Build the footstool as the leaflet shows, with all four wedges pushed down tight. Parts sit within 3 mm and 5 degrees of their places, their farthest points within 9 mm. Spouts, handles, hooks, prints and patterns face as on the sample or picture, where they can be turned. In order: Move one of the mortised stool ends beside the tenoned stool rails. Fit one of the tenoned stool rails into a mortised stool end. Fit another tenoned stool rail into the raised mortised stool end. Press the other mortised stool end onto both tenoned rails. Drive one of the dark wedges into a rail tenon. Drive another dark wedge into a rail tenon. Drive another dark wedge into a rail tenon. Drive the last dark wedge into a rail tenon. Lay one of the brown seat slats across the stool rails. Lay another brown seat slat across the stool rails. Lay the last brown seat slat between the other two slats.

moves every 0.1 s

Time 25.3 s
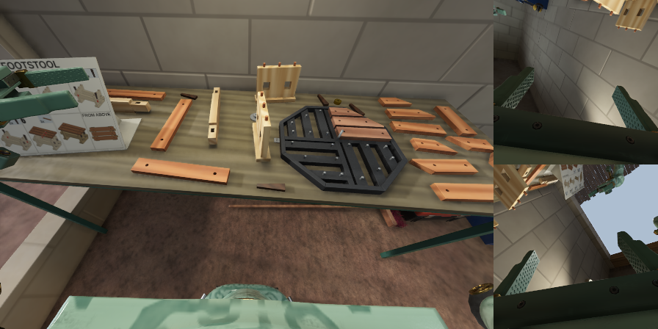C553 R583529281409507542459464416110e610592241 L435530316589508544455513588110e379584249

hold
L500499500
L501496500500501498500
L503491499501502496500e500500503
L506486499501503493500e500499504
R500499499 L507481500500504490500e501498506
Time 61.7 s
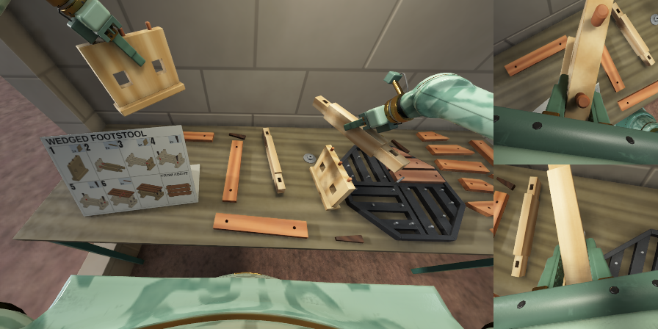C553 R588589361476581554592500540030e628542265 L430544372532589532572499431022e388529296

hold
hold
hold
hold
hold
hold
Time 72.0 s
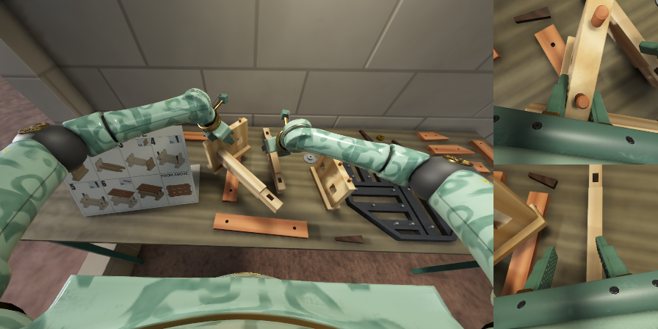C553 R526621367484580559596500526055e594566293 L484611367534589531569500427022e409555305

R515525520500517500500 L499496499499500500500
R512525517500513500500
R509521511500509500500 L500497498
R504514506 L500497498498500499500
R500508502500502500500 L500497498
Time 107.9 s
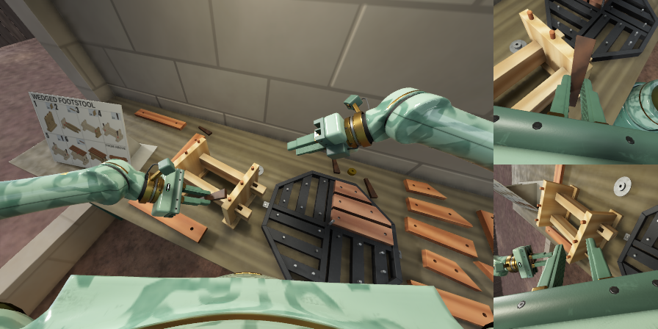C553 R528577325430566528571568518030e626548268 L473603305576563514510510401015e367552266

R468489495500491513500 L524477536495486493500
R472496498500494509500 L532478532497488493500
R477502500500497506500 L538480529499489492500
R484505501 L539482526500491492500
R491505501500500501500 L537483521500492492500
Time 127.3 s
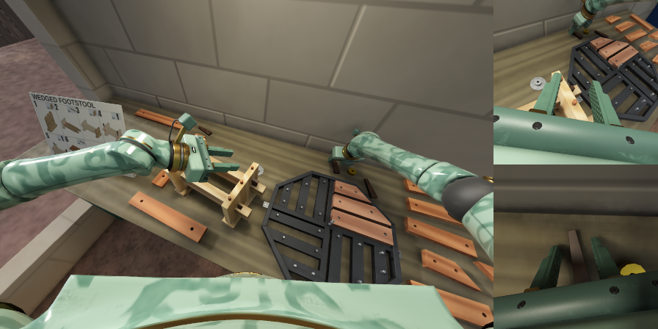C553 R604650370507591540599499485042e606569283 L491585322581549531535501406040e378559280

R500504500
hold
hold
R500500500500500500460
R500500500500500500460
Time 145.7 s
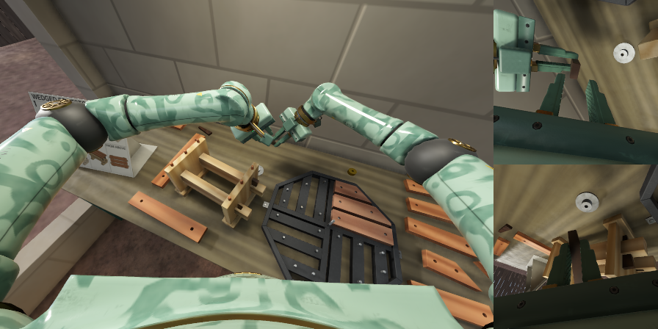C553 R526612363444583501544531416014e590560298 L515594354545580539420556478031e422547311

hold
hold
hold
R500500500
hold
L501501500
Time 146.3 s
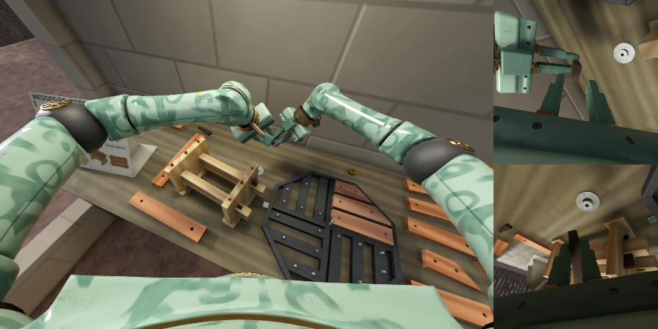C553 R526612363444583501544531416014e589560298 L515594354545580539420556478031e422547311

L502503501
L504507504500501499500
L507512507
L508515508
L509515507499500500500
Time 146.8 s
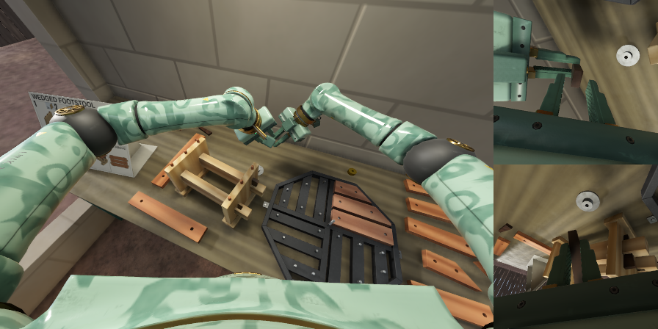C553 R526612363444583501544531416014e589560298 L518599356546580539420556478031e425550311

L507511505
L504506503
L501502502
hold
L500500499
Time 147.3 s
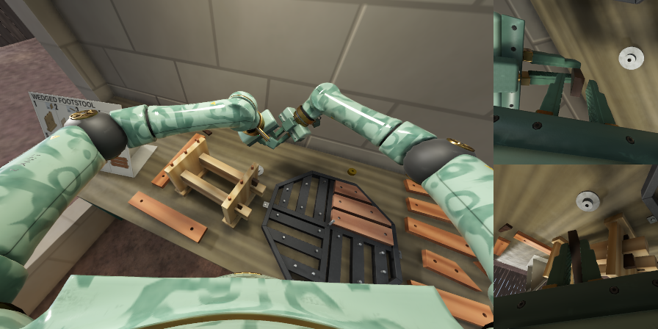C553 R526612363444583501544531416014e589560298 L520603358546580538420556478031e428552311

L500500499501500500469
hold
hold
R500499499500501500500
hold
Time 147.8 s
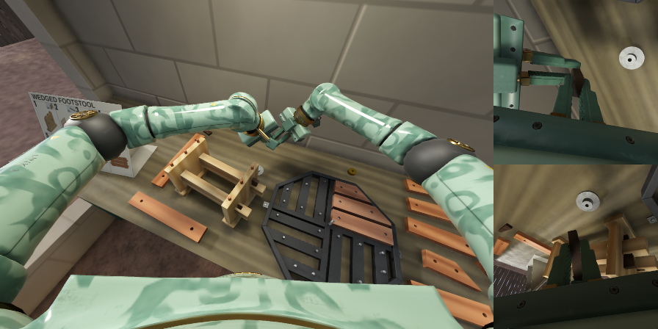C553 R526612363444583501544531416014e589560298 L520603358546580539420556478010e428552311

hold
R500500500500500500526
hold
hold
hold
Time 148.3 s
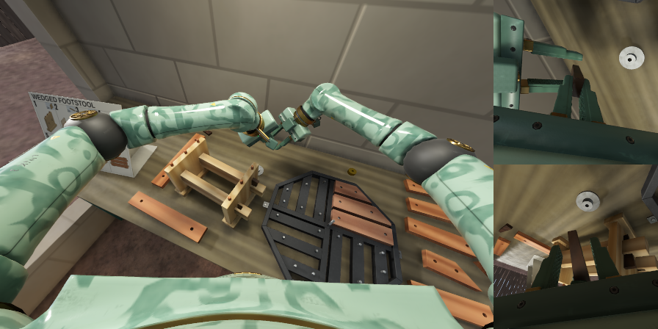C553 R526612363444583501544531416040e589560298 L520603358546580539420556478010e428552311

R500498499
R502496499
R505492500
R509486500
R511483499 L499499500
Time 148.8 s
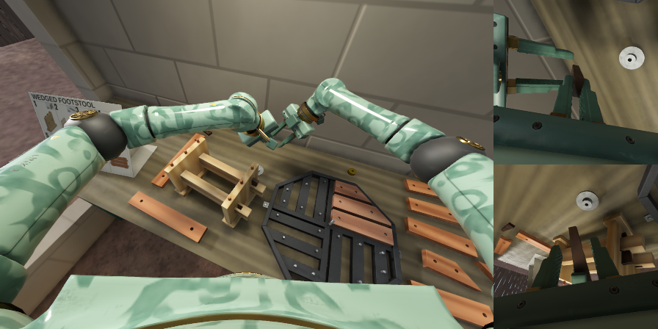C553 R529607363444583502544531416040e591558298 L520603358546580539420556478010e428552311

R510485499 L494497501498499500500
R507490500 L485493503496497501500
R503494500 L471488507494495502500
L459485510492493502500
L452482512490492503500
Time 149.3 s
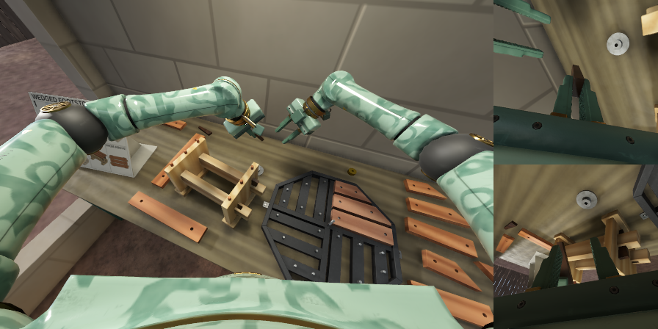C553 R531604363443582502544531416040e594556297 L506597362541585534421551466010e421548311

L449481513488491504500
L448480514488491504500
L448480513489491503500
L448481510489491503500
L447484506488491504500e485481495
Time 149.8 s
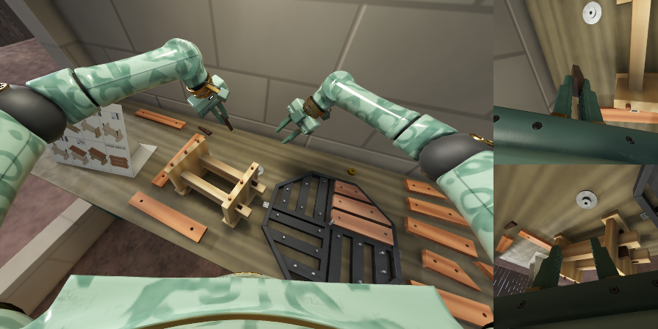C553 R531604363443582501544531416040e594556297 L478587369530593521426537443010e410539308

L448489499488491504500
L447493491488491504500
L445498485488491504500
L445500482488490504500
L447505480488490504500
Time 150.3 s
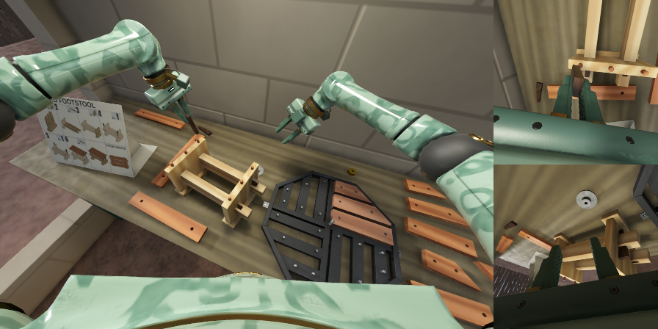C553 R531604363443582501544531416040e594556297 L449585363522598505436518425010e397533302

L451511477489492503500
L457520475490493503500
L463528473491493503500
L472532474493495502500e482508484
L482531477495496502500
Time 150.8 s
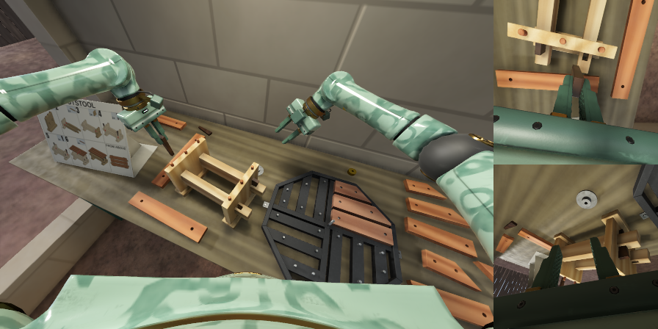C553 R531604363444583501544531416040e594556297 L429598350518598491446502416010e385536293

L495527482497498501500
L505522488
L507515493
L506509496
L503504497
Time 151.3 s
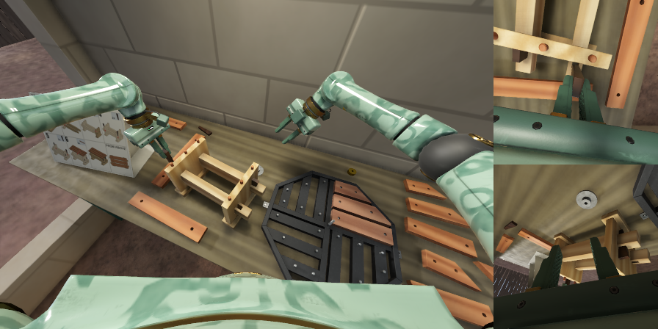C553 R531604363444583501544531416040e593556297 L430608346517598490446500416010e383541291

hold
hold
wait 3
R500499498 L501499500
hold
R501500499
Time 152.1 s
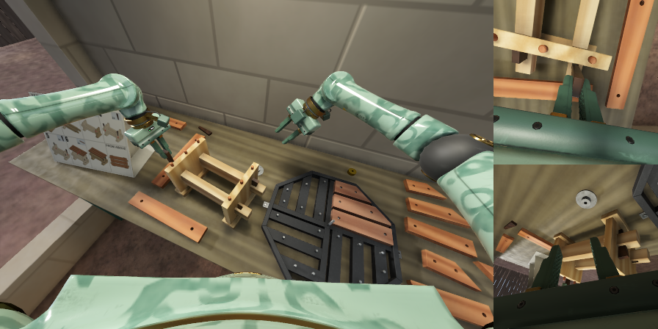C553 R531604363444583502544531416040e594556297 L431608345517598490446501416010e383541291

hold
hold
L500500500
L501501499499499500500
L502502499
L502503499
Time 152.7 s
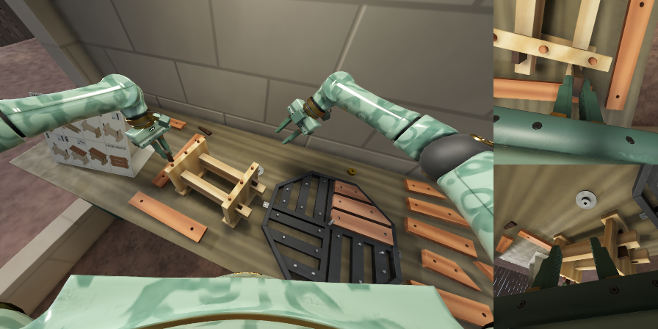C553 R531604363444583501544531416040e594556297 L431608345517598489447500415010e383541292

L502504499
L501505498
L501506499
L500506499
L500505499
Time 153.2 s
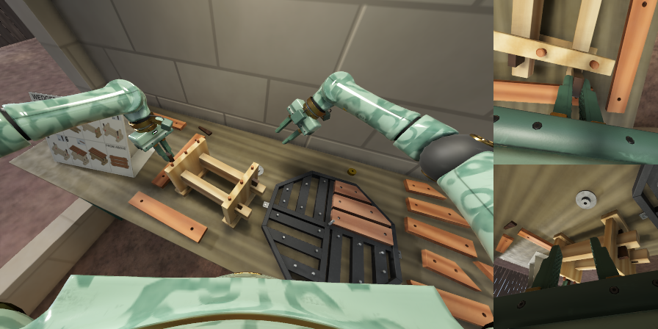C553 R531604363444583501544531416040e594556297 L432611345517598489447500415010e384543292

L500505499
L500505500
L500504500
L500504500
hold
hold
